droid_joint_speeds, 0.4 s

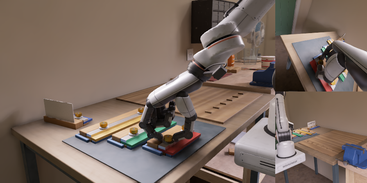R joints -68 -10 138 -59 35 68, 305 383 33, 0 -1 -100, 87 50 -1, 12, tips 25 42 155, 26 88 157, 9 63 98, -14 58 88, -31 58 79. Torso joints 435. Camera -38 858 317, 67 -71 -24, -73 -68 -4

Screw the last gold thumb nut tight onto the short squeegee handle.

[0.00, 0.00, 0.00, 0.00, 0.00, 0.00, 0.94, -0.041, 0.013, -0.001, 0.039, -0.014, 0.000, 0.000, 0.000, 0.000, 0.000, 0.000, 0.000, 0.000, 0.000, 0.000, 0.000]
